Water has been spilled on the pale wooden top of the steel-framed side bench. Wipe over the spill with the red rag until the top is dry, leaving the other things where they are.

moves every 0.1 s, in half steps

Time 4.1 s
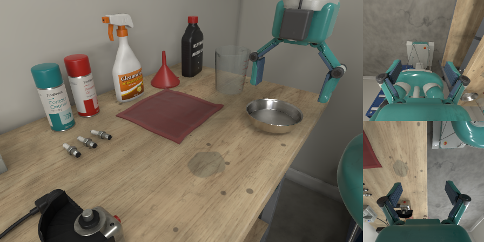C532 R542543342500600500579500438096e602480380 L572543242500600500421500562096e640497262

R500498500500500500476 L500498500
R492504513500496500500
R478512532500490500500
R464520553500484500500
R452528569501480502500
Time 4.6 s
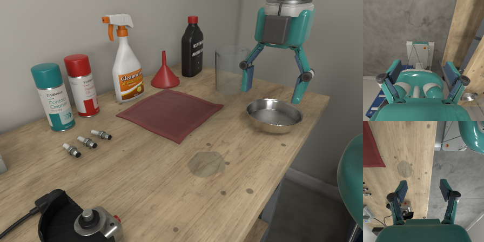C532 R536547350501600500584499445072e602479377 L572543242500600500421500562096e640497262

R445532576501476502500
R443534580501474502500
R443534580500476500500
R443534580503476501500
R443534580503474501500
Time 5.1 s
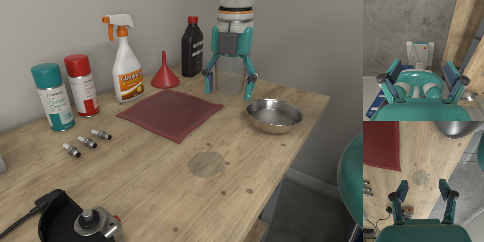C532 R521556370501600500594499465072e592479371 L572543242500600500421500562096e640497262

R444534579501474502500
R443534577501476502500
R442532578501476502500
R442534578501476502500
R443534580501474502500
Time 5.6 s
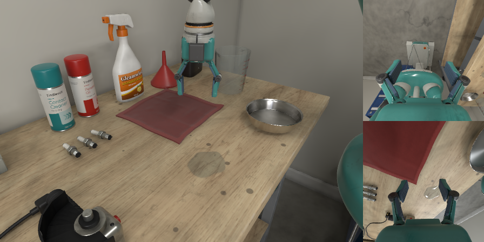C532 R506566391501600499599499487072e574486374 L572543242500600500421500562096e640497262

R443534580501474502500
R442534578503476501500
R446532573503478501500
R451530567501478502500
R460524556501482502500
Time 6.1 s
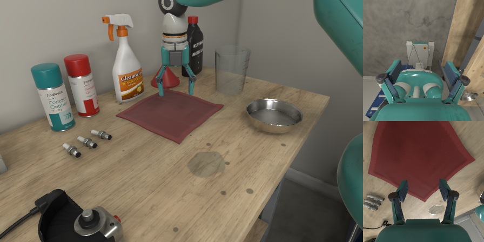C532 R493574409501600500600499507072e558500382 L572543242500600500421500562096e640497262

R469518543501486502500
R481508525
R492502510
hold
R502498499500500500500
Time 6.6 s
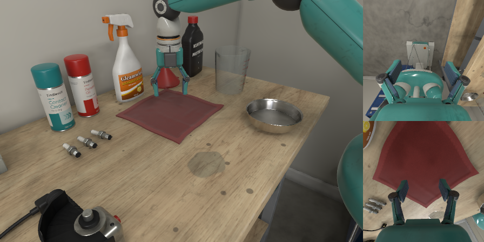C532 R489577415500600500599500513072e553506385 L572543242500600500421500562096e640497262

hold
R500498500
hold
hold
R501494502
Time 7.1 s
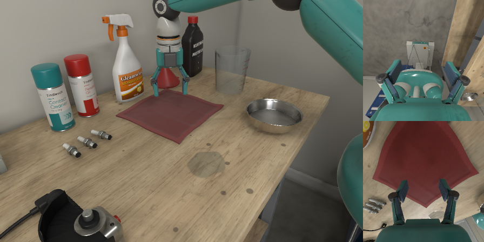C532 R489577415500600500599500513072e553506385 L572543242500600500421500562096e640497262

hold
hold
R500498500
hold
R500504500
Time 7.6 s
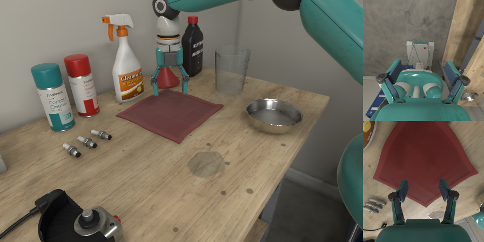C532 R489576415500600500599500513072e553506385 L572543242500600500421500562096e640497262

R501524502
R501544502
R501554502
R501552502
R501540502
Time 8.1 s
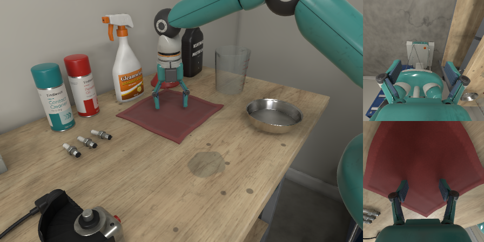C532 R489589415500600500599500513072e551509386 L572543242500600500421500562096e640497262

R500526500
R500512500
hold
hold
R500502500500500500460
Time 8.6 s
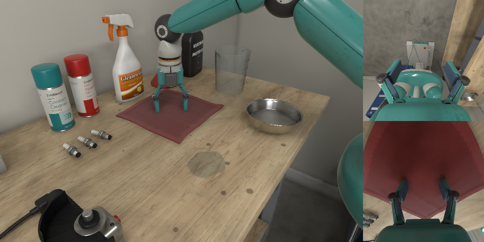C532 R489591415500600500599500513072e551510386 L572543242500600500421500562096e640497262

R500500500500500500490
R500498500500500500490
R500498500500500500490
R500500500499498498490
R500498500499500498490
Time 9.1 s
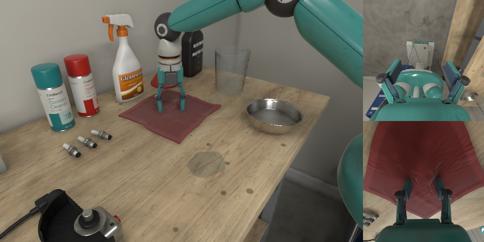C532 R489590415500600500599500514051e551509386 L572543242500600500421500562096e640497262

R500500500500500500490
R502500499500500500490
R502500499500500500490
R500500500500500500490
R500500500500500500490
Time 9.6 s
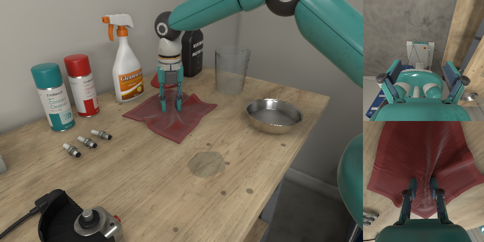C532 R489589415500600501599500513030e551509386 L572543242500600500421500562096e640497262

R500502500499500498490
R500502500499500498490
R500502500500500500490
R502502499500500500491
R502502499500500500493
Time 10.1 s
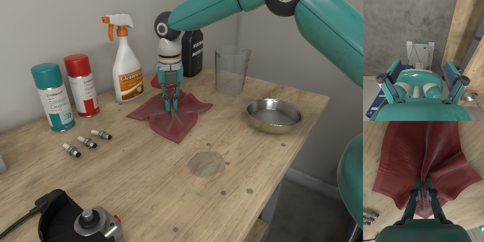C532 R489589415500600501599500513007e551509386 L572543242500600500421500562096e640497262

hold
hold
R501502487
R503504469
R505504443497500499490
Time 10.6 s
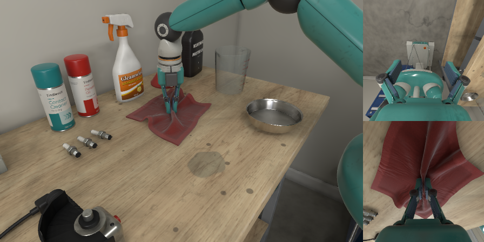C532 R489589411500600501599500513005e552507385 L572543242500600500421500562096e640497262

R508504420
R514504406
R518504401
R520504402
R522504403
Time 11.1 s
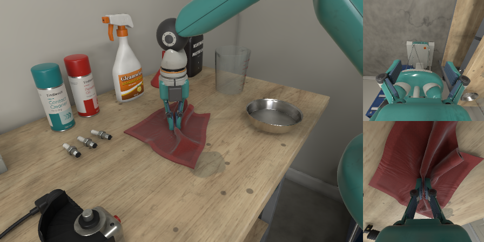C532 R493589387500600501599500513005e556499377 L572543242500600500421500562096e640497262

R524504404
R527504404499500498500
R529504408
R530504412
R529504418
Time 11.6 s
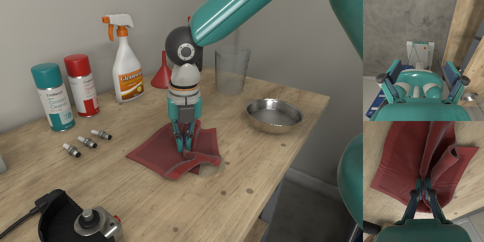C532 R500589364499600501599500513005e560493370 L572543242500600500421500562096e640497262

R528504423
R528504428
R531504431
R542504445
R556504462
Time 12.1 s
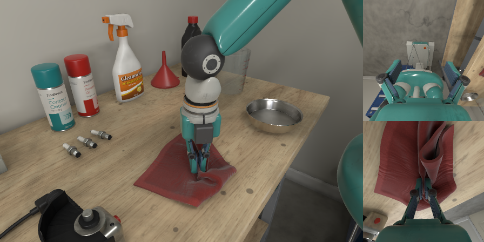C532 R507589348499600501599501513005e564490365 L572543242500600500421500562096e640497262

R564504491
R562504521
R545504545
R520504561
R488504561
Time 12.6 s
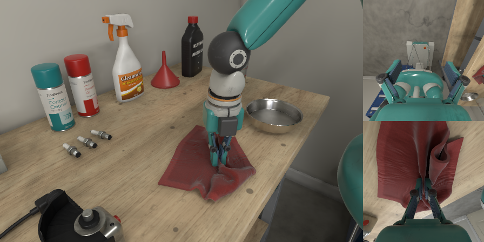C532 R518589356500600500599500513004e572485369 L572543242500600500421500562096e639497262

R461504550
R445504525
R437504496
R449504467
R467504445
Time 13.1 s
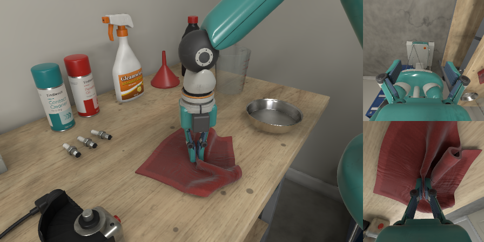C532 R505589356500600501599499513004e564490368 L572543242500600500421500562096e640497262

R499504438 L500498500
R530504444
R551504465
R564504491
R561504522
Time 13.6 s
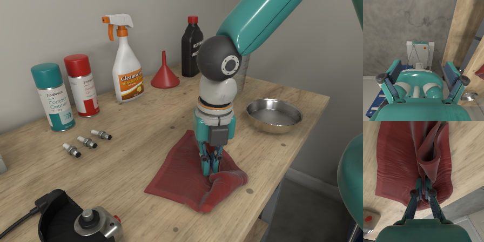C532 R515589347499600500599501513004e568487366 L572543242500600500421500562096e640497262

R546504546
R521504563
R497504570
R477504573
R468504575
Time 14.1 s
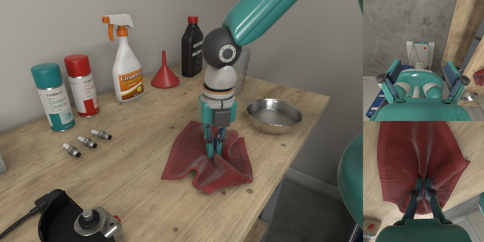C532 R515589363500600500599500513004e572486370 L572543242500600500421500562096e640497262

R461504577
R456504581
R453504585
R450504587
R450504587
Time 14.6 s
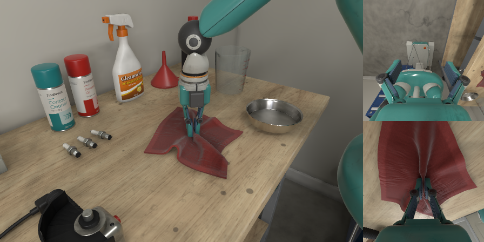C532 R504589384500600500599500513004e565492374 L572543242500600500421500562096e640497262

R450504587
R453504587
R454504589
R459504586
R467504580
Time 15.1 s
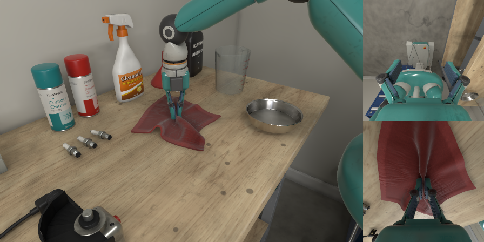C532 R492589406500600500599500513004e555502382 L572543242500600500421500562096e640497262

R475504567
R483504553
R489502534
hold
R499504506
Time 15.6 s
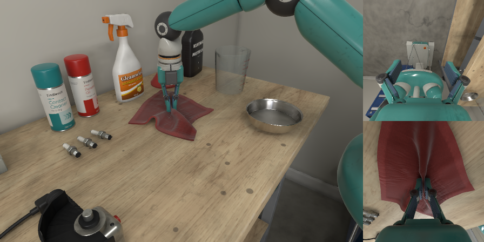C532 R489589415500600500599500513004e551509386 L572543242500600500421500562096e640497262

hold
R499504503500500500540
R499502503500500500540
R499500503502500499540
R499498503502500499540
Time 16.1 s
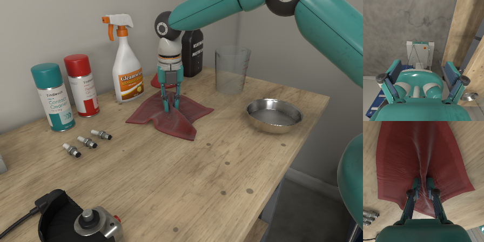C532 R489589415500600501599500513023e551509386 L572543242500600500421500562096e640497262

R500496500500500500540
R501488502500500500540
R501476502500500500540
R504454499500500500538
R508430494
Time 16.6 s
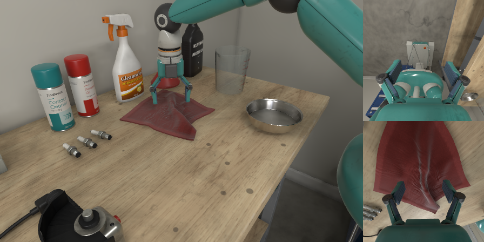C532 R489582415500600501599500513092e552507386 L572543242500600500421500562096e640497262

R516412492
R527404489
R530408487
R530420487
R525444488
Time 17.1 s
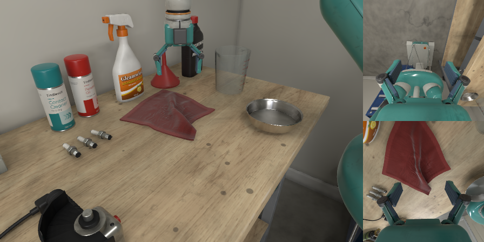C532 R496560412500600501599500513096e561497382 L572543242500600500421500562096e640497262

R519466492
R511482495
hold
hold
hold
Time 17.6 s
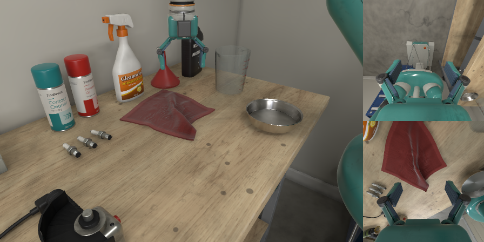C532 R498557411500600501599500513096e563495381 L572543242500600500421500562096e640497262

hold
hold
hold
hold
hold
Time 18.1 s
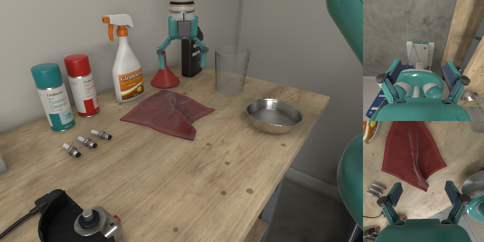C532 R498557411500600501599500513096e563495381 L572543242500600500421500562096e640497262

hold
hold
hold
hold
hold
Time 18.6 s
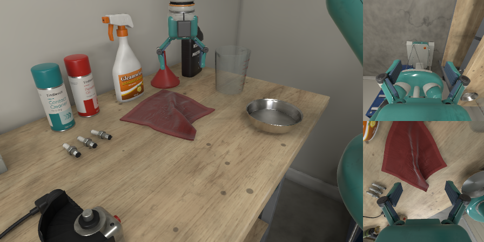C532 R498557411500600501599500513096e563495381 L572543242500600500421500562096e640497262

hold
hold
hold
hold
hold
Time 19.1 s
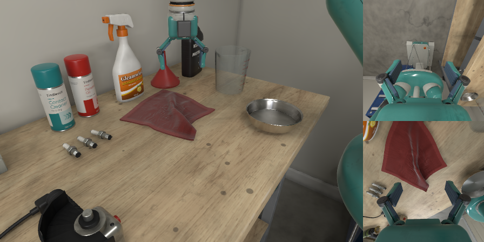C532 R498557411500600501599500513096e563495381 L572543242500600500421500562096e640497262

done
